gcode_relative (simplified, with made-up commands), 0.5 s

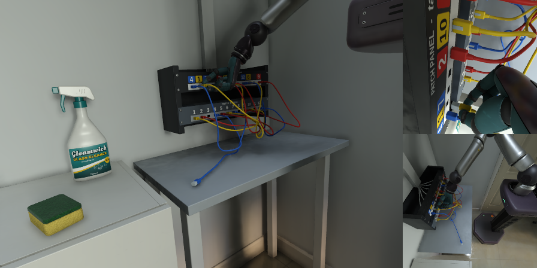R 598 133 1046, 50 84 -22, -4 -24 -97, 0, tips 16 36 124, 16 56 125, 7 45 62, -10 44 55, -22 42 51. Base. Camera -40 586 1031, 82 -53 -20, -56 -83 -8

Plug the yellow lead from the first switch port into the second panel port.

G91 G1 X3.5 Y0.2 Z-0.5 A0.0 B-0.8 C0.0 S0.0
